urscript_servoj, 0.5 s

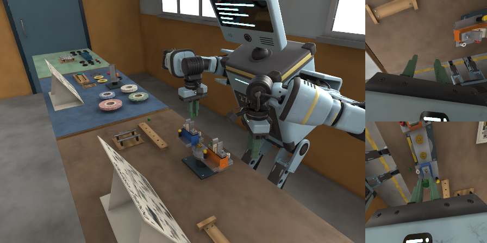R joints 128 16 -84 97 -76 99 -6, 444 -18 226, 0 -2 -100, 100 -2 0, 16. L joints 131 63 -86 114 104 -103 24, 433 320 229, 1 1 -100, -47 -88 -1, 43. Torso joints 424. Base. Camera 962 802 701, -44 -77 -47, -86 51 -3
servoj([2.2294, 0.2734, -1.4622, 1.6897, -1.3317, 1.7254, -0.1094]) # right
rq_move(218) # right
servoj([2.2887, 1.1078, -1.5096, 1.9915, 1.8070, -1.8016, 0.4193]) # left
rq_move(156) # left
set_torso([0.424])
set_base([0.000, 0.000, 0.0000])

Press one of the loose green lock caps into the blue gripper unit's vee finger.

servoj([2.1555, 0.2424, -1.5108, 1.7029, -1.4154, 1.6568, -0.1031]) # right
rq_move(255) # right
servoj([2.2889, 1.1087, -1.5093, 1.9922, 1.8073, -1.8012, 0.4189]) # left
set_base([0.000, 0.000, -0.0001])
